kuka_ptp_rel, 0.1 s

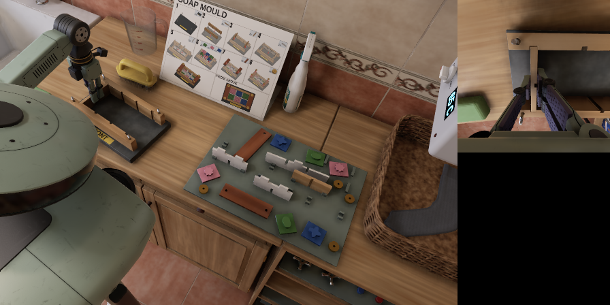R joints -106 104 77 100 73 100 3, 514 394 63, 0 0 -100, -1 -100 0, 9. Torso joints 602. Base. Camera 71 -371 911, 50 27 -82, 56 -82 7

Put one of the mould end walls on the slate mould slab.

PTP_REL {A1 0.02, A2 0.00, A3 -0.01, A4 0.05, A5 -0.01, A6 -0.02, A7 -0.04}
GRIP(23.6)
